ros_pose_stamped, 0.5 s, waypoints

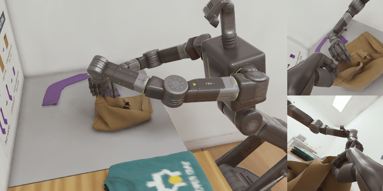R 556 -139 907, 6 85 -53, 4 52 85, 0, tips 17 50 120, 24 61 127, 5 58 126, -13 51 122, -27 52 109. L 609 -69 978, 0 -3 -100, 6 100 -3, 0, tips 15 -53 119, 23 -57 125, 3 -55 125, -13 -52 121, -27 -53 109. Base. Camera 789 1277 1746, -22 -84 -50, -96 29 -5
right_pose: {position: {x: 0.5556, y: -0.1393, z: 0.9069}, orientation: {x: 0.034, y: 0.873, z: 0.486, w: 0.017}}
right_gripper: {position: 0.0000}
right_thumb: {thumb_x: 0.0173, thumb_y: 0.0501, thumb_z: 0.1197}
right_index: {index_x: 0.0235, index_y: 0.0606, index_z: 0.1270}
right_middle: {middle_x: 0.0053, middle_y: 0.0580, middle_z: 0.1257}
right_ring: {ring_x: -0.0126, ring_y: 0.0505, ring_z: 0.1221}
right_little: {little_x: -0.0275, little_y: 0.0525, little_z: 0.1092}
left_pose: {position: {x: 0.6094, y: -0.0693, z: 0.9777}, orientation: {x: -0.031, y: -0.999, z: 0.015, w: 0.000}}
left_gripper: {position: 0.0000}
left_thumb: {thumb_x: 0.0147, thumb_y: -0.0528, thumb_z: 0.1189}
left_index: {index_x: 0.0228, index_y: -0.0567, index_z: 0.1251}
left_middle: {middle_x: 0.0035, middle_y: -0.0551, middle_z: 0.1245}
left_ring: {ring_x: -0.0127, ring_y: -0.0517, ring_z: 0.1213}
left_little: {little_x: -0.0274, little_y: -0.0532, little_z: 0.1094}
base: {forward: 0.0000, left: 0.0000, turn_left: 0.000}

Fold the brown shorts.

right_pose: {position: {x: 0.5557, y: -0.1363, z: 0.9073}, orientation: {x: 0.034, y: 0.874, z: 0.485, w: 0.017}}
right_thumb: {thumb_x: 0.0215, thumb_y: 0.0791, thumb_z: 0.0996}
right_index: {index_x: 0.0188, index_y: 0.0302, index_z: 0.1126}
right_middle: {middle_x: 0.0052, middle_y: 0.0438, middle_z: 0.1183}
right_ring: {ring_x: -0.0125, ring_y: 0.0508, ring_z: 0.1218}
right_little: {little_x: -0.0274, little_y: 0.0525, little_z: 0.1093}
left_pose: {position: {x: 0.6095, y: -0.0661, z: 0.9780}, orientation: {x: -0.031, y: -0.999, z: 0.017, w: 0.000}}
left_thumb: {thumb_x: 0.0207, thumb_y: -0.0803, thumb_z: 0.0998}
left_index: {index_x: 0.0190, index_y: -0.0321, index_z: 0.1128}
left_middle: {middle_x: 0.0046, middle_y: -0.0447, middle_z: 0.1191}
left_ring: {ring_x: -0.0127, ring_y: -0.0514, ring_z: 0.1212}
base: {forward: -0.0021, left: -0.0318, turn_left: 0.000}
